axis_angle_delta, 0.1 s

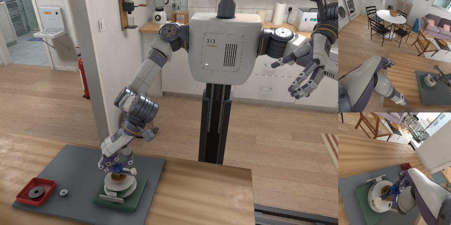R 624 -282 126, 1 -1 -100, 58 -81 2, 14, tips 16 26 107, 17 65 108, 7 45 63, -10 43 56, -22 42 51. L 477 176 425, 10 -73 -67, -94 -30 18, 96, tips 15 12 123, 21 -106 124, 4 -106 125, -13 -107 122, -28 -104 102. Base. Camera 1140 15 702, -82 -20 -54, -22 97 -1

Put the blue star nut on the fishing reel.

right position: 0.0 -0.1 0.2; rotation: 0.02 0.01 -1.00 2.9; gripper: 0.0; thumb: 0.1 0.6 -0.3; index: 0.1 -0.9 -0.5; middle: 0.0 0.0 0.0; ring: 0.0 0.0 0.0; little: 0.0 0.0 0.0
left position: 0.0 -0.1 0.0
base: 0.0 0.0 0.0
